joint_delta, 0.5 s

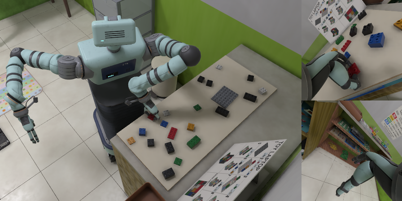R joints -56 50 66 134 107 -63 11, 264 -499 823, 0 0 -100, 100 0 0, 81, tips 13 -10 103, 18 89 104, 3 90 105. L joints 134 40 -105 133 -135 106 -62, 421 69 832, 0 0 -100, -85 -53 0, 17, tips 13 -18 91, 14 -58 92, 6 -37 57. Torso joints 112. Base. Camera 1049 -216 1892, -55 24 -80, 41 91 0

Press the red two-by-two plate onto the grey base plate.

R500500499500499500500500 L524519516502530505475485t501497499i501504499m500500499 B500500500
